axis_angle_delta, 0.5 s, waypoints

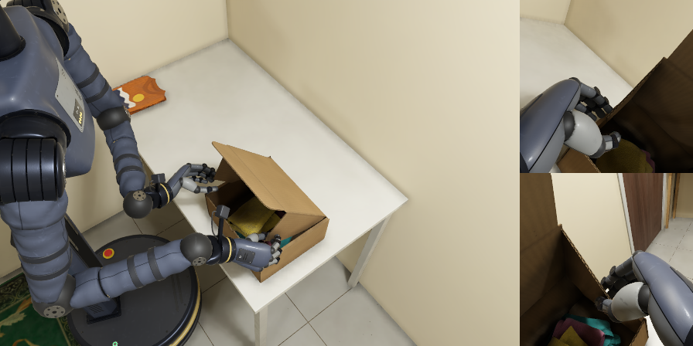R 510 -266 968, 59 53 -61, 67 -74 0, 1, tips 16 37 124, 21 55 125, 4 50 124, -13 61 121, -28 50 109. L 400 -52 970, 89 -19 -41, -21 -98 0, 30, tips 15 -24 124, 21 -69 125, 4 -69 125, -12 -69 121, -28 -72 109. Base. Camera 347 -730 1933, 16 56 -81, 96 -27 0

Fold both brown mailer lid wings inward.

right position: 0.0 0.1 -0.1; rotation: -0.11 0.49 0.86 0.2; gripper: 0.0; thumb: 0.0 0.7 -0.2; index: -0.1 -0.8 -0.3; middle: 0.0 0.0 0.0; ring: 0.0 0.0 0.0; little: 0.0 0.1 0.0
left position: -1.4 -0.3 0.3; rotation: 0.38 -0.67 0.64 0.1; gripper: 2.9; thumb: 0.0 0.0 0.0; index: 0.0 0.2 0.0; middle: 0.0 0.0 0.0; ring: 0.0 0.0 0.0; little: 0.0 0.0 0.0
base: 0.0 0.0 0.0
